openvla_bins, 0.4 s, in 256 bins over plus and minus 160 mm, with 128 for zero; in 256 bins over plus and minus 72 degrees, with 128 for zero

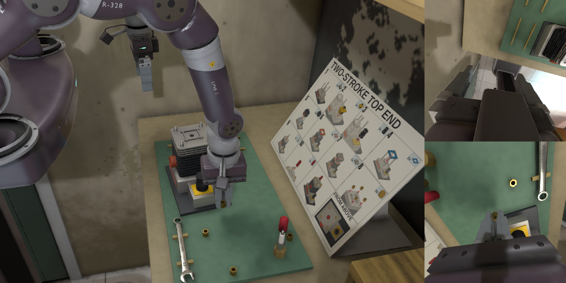R 25 138 864, 0 81 58, -99 8 -10, 12. L -190 -176 1034, 0 81 58, 30 56 -78, 94. Base. Camera 677, 0 -81 -58

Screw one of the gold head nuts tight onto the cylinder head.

120 60 112 127 85 97 19 128 128 128 128 128 128 255 128 128 128
